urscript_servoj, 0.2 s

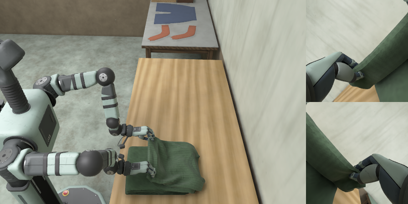R joints 102 10 40 106 46 78 6, 580 -97 163, 65 0 -76, 76 -1 65, 1, tips 14 29 105, 19 44 106, 3 43 106, -10 39 103. L joints 106 5 33 107 45 75 12, 581 101 164, 65 -1 -76, -76 1 -65, 3, tips 10 -28 105, 18 -43 106, 3 -43 107, -11 -41 103. Torso joints 805. Base. Camera 574 -727 1188, 1 74 -67, 100 -3 -1
servoj([1.7840, 0.1747, 0.6912, 1.8562, 0.8012, 1.3555, 0.0978]) # right
rq_move(251) # right
set_thumb([0.014, 0.029, 0.105]) # right
set_index([0.019, 0.044, 0.106]) # right
set_middle([0.003, 0.043, 0.106]) # right
set_ring([-0.010, 0.039, 0.103]) # right
servoj([1.8434, 0.0898, 0.5730, 1.8606, 0.7807, 1.3166, 0.2151]) # left
rq_move(247) # left
set_thumb([0.010, -0.028, 0.105]) # left
set_index([0.018, -0.043, 0.106]) # left
set_middle([0.003, -0.043, 0.107]) # left
set_ring([-0.011, -0.041, 0.103]) # left
set_torso([0.805])
set_base([0.000, 0.000, 0.0000])

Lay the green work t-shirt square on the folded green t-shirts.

servoj([1.6800, 0.1999, 0.7306, 1.8596, 0.8360, 1.4850, 0.0812]) # right
rq_move(255) # right
set_thumb([0.017, 0.066, 0.085]) # right
set_index([0.015, 0.021, 0.094]) # right
set_middle([0.004, 0.031, 0.100]) # right
set_ring([-0.010, 0.038, 0.102]) # right
servoj([1.7270, 0.1464, 0.6449, 1.8594, 0.8452, 1.4495, 0.1897]) # left
rq_move(255) # left
set_thumb([0.018, -0.066, 0.084]) # left
set_index([0.015, -0.021, 0.094]) # left
set_middle([0.004, -0.030, 0.099]) # left
set_ring([-0.009, -0.036, 0.100]) # left
